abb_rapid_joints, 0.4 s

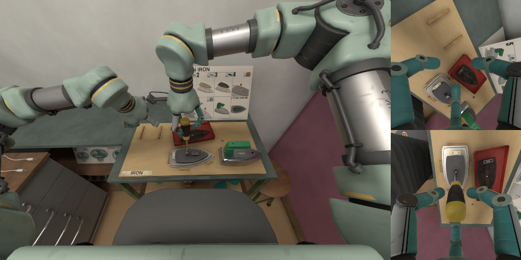R joints 116 8 -100 100 -95 96 -94, 419 35 229, 0 -1 -100, 89 -46 1, 43, tips 0 -30 146, 25 15 146, -25 15 146. L joints 92 49 -80 131 -147 112 45, 487 199 196, 48 -3 -88, 88 3 48, 57, tips 0 37 139, 32 -18 138, -32 -18 138. Torso joints 387. Base. Camera 105 2 560, 67 0 -75, 0 -100 0
T_ROB_R: MoveAbsJ [115.6,8.1,-100.5,100.0,-95.3,95.9,-93.9], vmax, fine, tool0;
T_ROB_R: g_MoveTo 43.0;
T_ROB_R: Set_thumb [0.0,-29.6,146.3];
T_ROB_R: Set_index [25.4,14.7,146.3];
T_ROB_R: Set_middle [-25.5,14.8,146.3];
T_ROB_L: MoveAbsJ [91.7,48.8,-80.3,130.7,-147.0,111.9,44.8], vmax, fine, tool0;
T_ROB_L: g_MoveTo 57.4;
T_ROB_L: Set_thumb [0.0,36.7,138.7];
T_ROB_L: Set_index [31.7,-18.3,138.3];
T_ROB_L: Set_middle [-32.0,-18.3,138.3];
Set_torso [386.7];
Set_base [0.0,0.0,0.0];

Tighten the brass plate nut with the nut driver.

T_ROB_R: MoveAbsJ [116.1,8.2,-101.2,99.8,-94.2,95.0,-127.0], vmax, fine, tool0;
T_ROB_R: g_MoveTo 11.3;
T_ROB_R: Set_thumb [0.0,-17.5,143.8];
T_ROB_R: Set_index [13.0,7.4,142.3];
T_ROB_R: Set_middle [-12.6,7.4,142.3];
T_ROB_L: g_MoveTo 57.5;
T_ROB_L: Set_index [31.7,-17.9,138.9];
T_ROB_L: Set_middle [-32.1,-18.2,138.2];
Set_base [0.1,-0.2,0.0];
